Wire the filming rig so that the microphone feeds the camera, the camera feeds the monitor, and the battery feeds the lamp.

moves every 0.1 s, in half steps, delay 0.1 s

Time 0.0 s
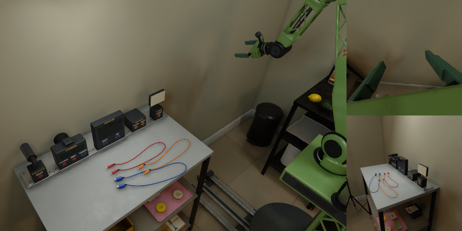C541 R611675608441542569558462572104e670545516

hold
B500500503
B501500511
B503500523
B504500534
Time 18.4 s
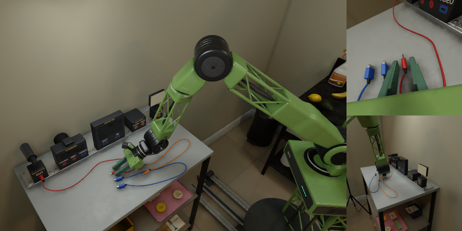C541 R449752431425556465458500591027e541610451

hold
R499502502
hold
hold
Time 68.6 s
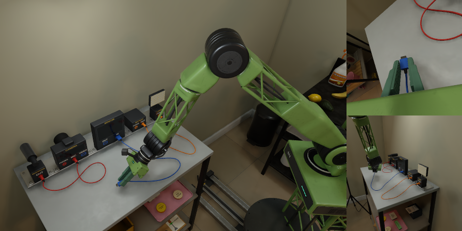C541 R459745411440569459461519590019e549598439

R495494507502510475500
R491498511506514481500
R491498511509516484500
R489498511510518485500
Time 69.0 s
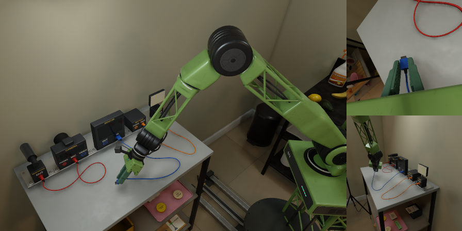C541 R458744413449578464471523593019e551596438

R481498514513522488500
R467498523516526493500
R456498530516530498500
R448498533516534504500
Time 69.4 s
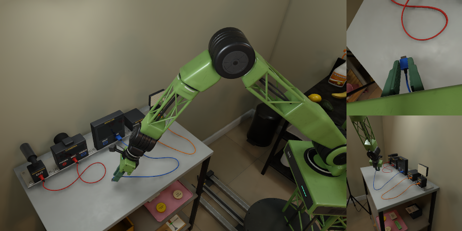C541 R452743417451585482490515598019e551595434

R446500532516534509500
R443500533515534510500
R443496533514536512500
R446496532516538515500
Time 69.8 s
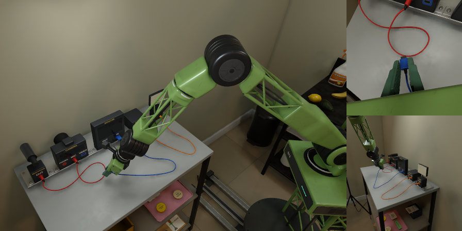C541 R441743425445583505515504599019e548600429

R450498534518544518500
R450496538523552524500
R451494541524558531500
R453496541523558535500
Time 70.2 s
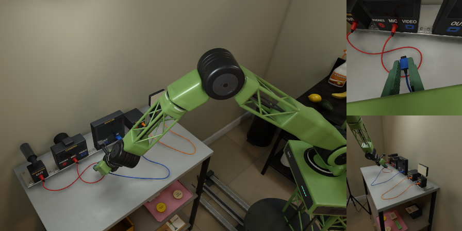C541 R430742433440572536548496588019e544608422

R457502543519550534500
R462508541514532525500
R466512536507518514500
R472514532
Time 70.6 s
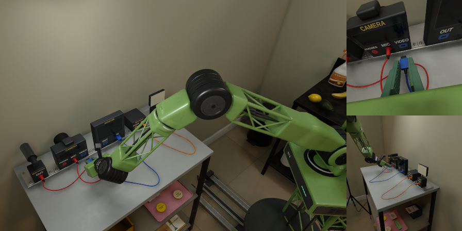C541 R421742441442553561572500569019e536623416

R481512520
R492506510
hold
hold
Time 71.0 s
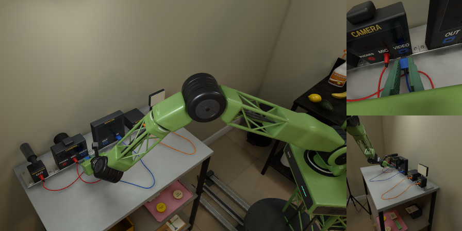C541 R417744445442553563574500568019e533628418

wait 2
R498500504
R495498507502500501500
R494498509
R494498509502500501500
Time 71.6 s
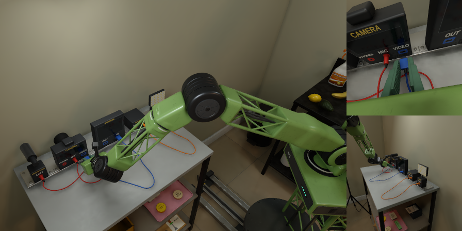C541 R417744446442552563574500568019e533628419

R494498509
R493500508
R493500508
R494500509
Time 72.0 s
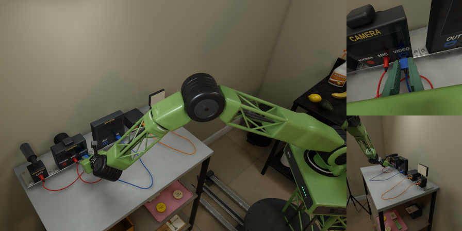C541 R415744447442552563574499568019e533629419

R494500509
R492502510
R492502510
R489502511
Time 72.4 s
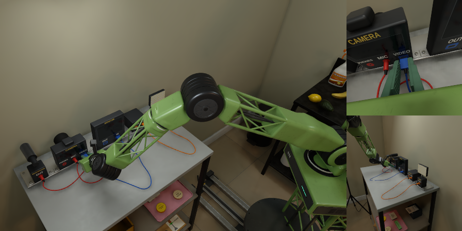C541 R414744448442552563574499568019e532630420

R488502513
R486502514
R485502516
R485502516501500503500
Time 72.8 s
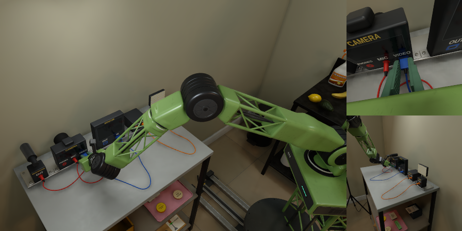C541 R414744449443552563574499568019e532630421

hold
hold
R494500504
R501500498500500500515
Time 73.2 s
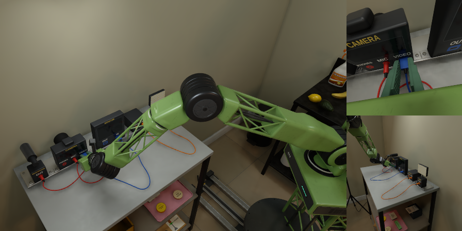C541 R413744450442552563574500568019e532630421

R503500499
hold
hold
hold
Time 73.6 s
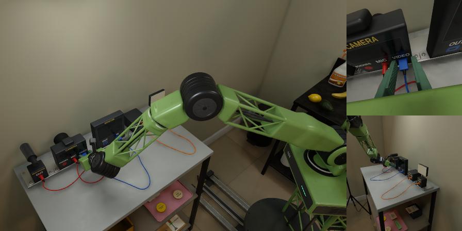C541 R413744450443552563574500567034e532630422

R505492493
R510484487
R520468478
R526456472500500500540
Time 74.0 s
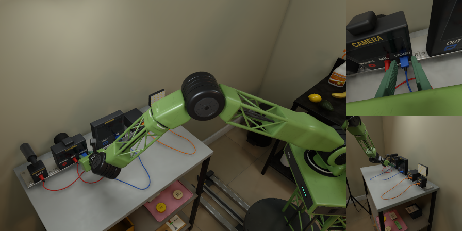C541 R415741448442552563574500568034e533628420

R531448465500500500540
R535448460500500500540
R540444454500500500540
R546438452500500500540
